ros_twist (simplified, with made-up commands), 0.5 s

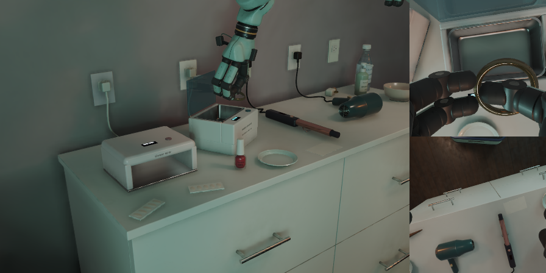R 532 27 419, 0 0 -100, 0 100 0, 152, tips 0 -92 177, 15 90 178, -15 90 178. L 730 474 158, 14 22 -97, 67 -74 -7, 1, tips 0 13 159, 15 -10 160, -15 -10 159. Camera -333 818 457, 91 -23 -35, -26 -97 -3

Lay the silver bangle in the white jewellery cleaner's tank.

right_twist: {linear: {x: 0.000, y: 0.000, z: 0.000}, angular: {x: 0.00, y: 0.00, z: 0.00}}
right_gripper: {position: 0.152}
right_thumb: {thumb_x: 0.000, thumb_y: 0.000, thumb_z: 0.000}
right_index: {index_x: 0.000, index_y: 0.000, index_z: 0.000}
right_middle: {middle_x: 0.000, middle_y: 0.000, middle_z: 0.000}
left_twist: {linear: {x: 0.069, y: 0.034, z: -0.115}, angular: {x: 0.00, y: -0.01, z: 0.01}}
left_gripper: {position: 0.000}
left_thumb: {thumb_x: 0.000, thumb_y: 0.000, thumb_z: 0.000}
left_index: {index_x: 0.000, index_y: 0.000, index_z: 0.000}
left_middle: {middle_x: 0.000, middle_y: 0.000, middle_z: 0.000}
